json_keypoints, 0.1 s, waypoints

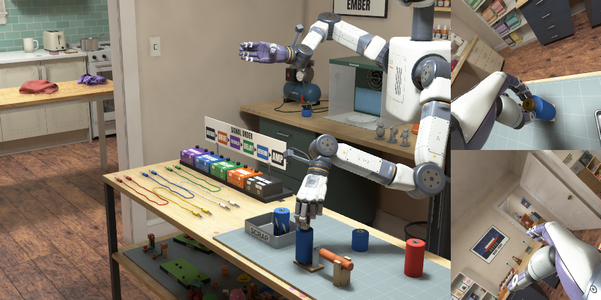R 600 -117 567, 50 87 7, 85 -50 14, 96, tips 15 -12 123, 21 106 124, 4 106 125, -13 107 122, -28 104 102. L 537 449 140, 0 -1 -100, -50 -87 1, 26, tips 15 -26 124, 24 -67 125, 6 -68 125, -10 -40 66, -21 -39 59. Base. Camera 884 2024 827, -7 -96 -28, -100 8 -1
{"right": {"points": [540.3, -220.5, 558.7, 550.2, -87.5, 559.5, 649.3, -145.7, 575.5], "thumb": [14.9, -12.0, 123.1], "index": [21.1, 105.6, 124.2], "middle": [3.9, 106.3, 125.3], "ring": [-12.6, 106.7, 121.6], "little": [-28.1, 104.4, 102.2]}, "left": {"points": [536.8, 449.8, 260.3, 525.7, 428.6, 140.4, 548.9, 468.7, 140.2], "thumb": [14.7, -26.1, 124.4], "index": [23.7, -66.8, 125.3], "middle": [6.3, -68.0, 125.0], "ring": [-9.9, -39.9, 66.0], "little": [-21.1, -39.4, 59.3]}, "base": [0.0, 0.0, 0.000]}

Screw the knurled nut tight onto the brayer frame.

{"right": {"points": [540.8, -220.2, 558.8, 550.6, -87.3, 559.5, 649.8, -145.4, 575.5]}, "left": {"points": [537.2, 447.9, 261.1, 537.8, 427.7, 141.0, 537.5, 469.0, 141.2], "thumb": [15.7, -30.7, 123.5], "index": [23.7, -64.8, 125.4], "middle": [6.3, -66.0, 125.0], "ring": [-9.5, -39.9, 65.1], "little": [-20.8, -39.4, 59.5]}, "base": [-0.1, 0.1, 0.000]}
